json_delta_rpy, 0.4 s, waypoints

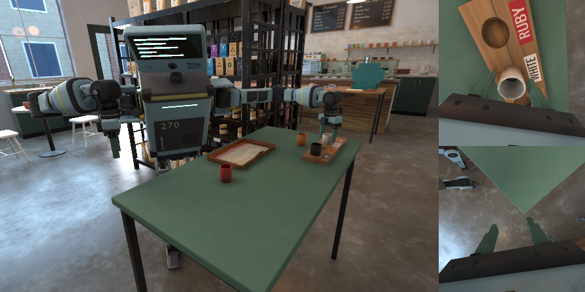R 462 -280 153, 1 -1 -100, 100 2 1, 60. L 395 711 50, 0 1 -100, 100 0 0, 66. Base. Camera 1292 -172 437, -89 29 -34, 32 95 -3

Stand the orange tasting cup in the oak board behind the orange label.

{"right": {"position": {"x": -0.1, "y": 0.0, "z": -0.3}, "rotation": {"roll": 0.6, "pitch": 0.3, "yaw": 0.0}}, "left": {"position": {"x": -3.2, "y": -9.5, "z": 50.0}, "rotation": {"roll": -0.1, "pitch": -0.2, "yaw": 0.1}}, "base": {"forward": 0.2, "left": -0.4, "turn_left": 0.0}}
